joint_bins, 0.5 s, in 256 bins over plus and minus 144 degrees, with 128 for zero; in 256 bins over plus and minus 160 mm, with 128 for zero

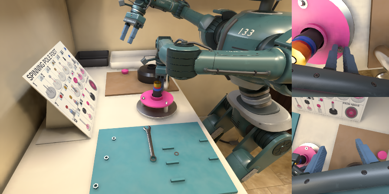R joints 126 72 -106 112 -81 74 15, 474 -303 273, 46 21 -86, 43 -90 1, 66. L joints 90 -12 -96 87 -90 84 78, 326 -151 76, 1 0 -100, -36 -93 0, 14. Torso joints 364. Base. Camera 517 580 477, -14 -85 -52, -99 16 0

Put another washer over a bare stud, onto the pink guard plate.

128 128 128 128 128 128 128 153 127 128 127 128 127 127 128 0 128 128 128 128
